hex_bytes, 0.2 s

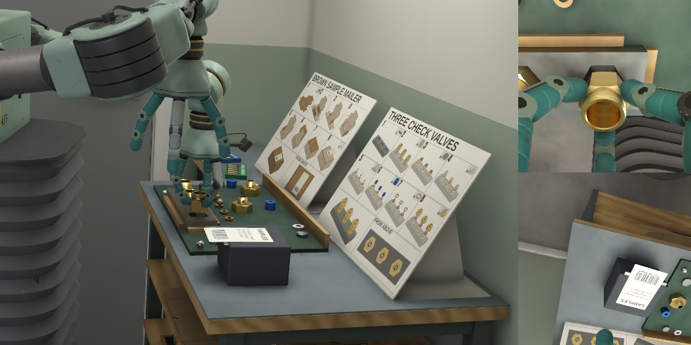R -103 316 1316, 0 100 0, 0 0 100, 142, tips 0 -82 147, 71 41 147, -71 41 147. L -85 503 1702, 0 100 0, 71 0 -70, 29, tips 0 22 145, 20 -12 146, -20 -11 146. Base. Camera 572, 2 25 97, 100 -7 0

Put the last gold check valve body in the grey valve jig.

8008008008008008000008008008008008008008008008008047EF836800800800E628008008008008008008017F17FF800800800
